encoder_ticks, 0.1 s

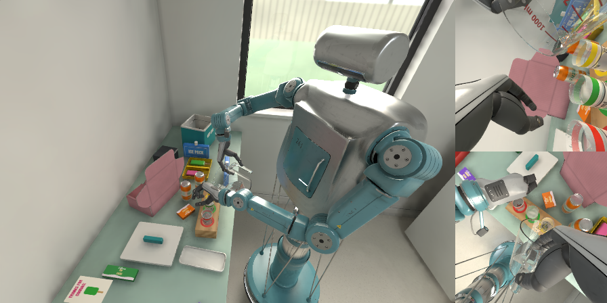R joints 35 55 -45 119 79 -89 75, 300 -186 242, -65 47 -60, 64 -10 -76, 42, tips 17 20 124, 21 77 126, 4 77 126. L joints 22 0 -50 78 -6 -20 -10, 497 -115 159, 67 -16 -72, -30 83 -46, 6, tips 15 -32 124, 16 -62 125, 6 -44 74. Torso joints 455. Base. Camera 568 497 837, -25 -78 -57, -96 28 4
2450,2674,1536,3407,2952,1033,2898,42,17,20,124,21,77,126,4,77,126,2303,2044,1479,2936,1978,1818,1931,6,15,-32,124,16,-62,125,6,-44,74,455,0,0,2048

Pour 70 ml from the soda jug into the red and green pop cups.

2431,2691,1538,3392,2956,1050,2863,27,18,48,115,21,59,122,4,66,123,2298,2037,1482,2931,1969,1827,1930,7,15,-31,125,16,-62,125,6,-43,74,455,0,0,2048
